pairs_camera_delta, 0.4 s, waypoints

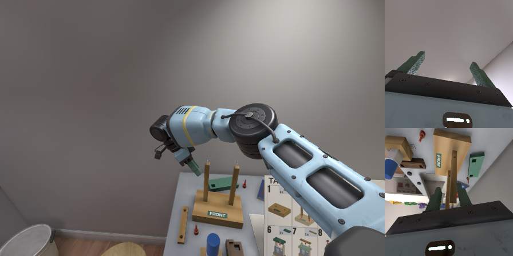R 17 159 622, 56 76 33, -17 -28 94, 36. L -553 -287 288, -26 -43 87, -91 41 -7, 110. Base. Camera 655, 0 -89 -46

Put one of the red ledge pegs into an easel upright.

R: position x=-13 y=+42 z=-4 rotation rx=-15.6 ry=-22.3 rz=-13.7 | L: position x=+0 y=+0 z=+0 rotation rx=+0.2 ry=+0.1 rz=+0.3 | base forward=+0 left=+0 turn_left=+0.0
